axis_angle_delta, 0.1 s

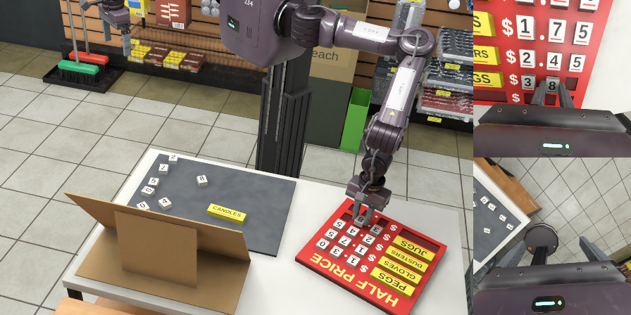R 462 -201 331, 0 0 -100, 0 -100 0, 110. L 167 604 41, 0 0 -100, 24 -97 0, 25. Base. Camera 1156 1171 1084, -52 -59 -62, -77 63 5

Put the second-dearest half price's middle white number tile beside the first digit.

right position: 0.0 0.0 0.0; rotation: 0.66 -0.75 0.12 0.1
left position: 0.0 0.1 -0.6; rotation: -0.22 0.97 0.06 0.1; gripper: 1.5
base: 0.0 0.0 0.0
